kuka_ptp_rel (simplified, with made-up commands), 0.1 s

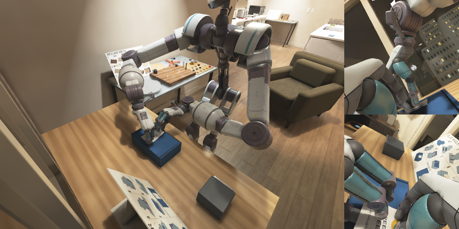R joints 83 39 -76 104 74 -54 -12, 659 2 96, 0 0 -100, 32 95 0, 8, tips 22 43 154, 30 71 155, 6 71 155. L joints 72 33 -101 125 -42 -102 99, 581 0 113, 76 3 -65, -65 -9 -76, 24, tips 23 -33 154, 30 -78 155, 6 -78 154. Torso joints 486. Base. Camera 1031 522 751, -57 -54 -62, -70 71 4

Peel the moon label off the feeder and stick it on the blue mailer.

R: PTP_REL {A1 0.03, A2 -0.06, A3 0.01, A4 -0.10, A5 0.06, A6 -0.03, A7 -0.05}
R: GRIP(10.5)
R: SET_thumb({thumb_x 0.3, thumb_y 1.2, thumb_z 0.5})
L: PTP_REL {A1 -0.90, A2 0.21, A3 0.53, A4 0.56, A5 -0.74, A6 -0.01, A7 -0.69}
L: GRIP(22.6)
L: SET_thumb({thumb_x 0.1, thumb_y -0.9, thumb_z 0.1})
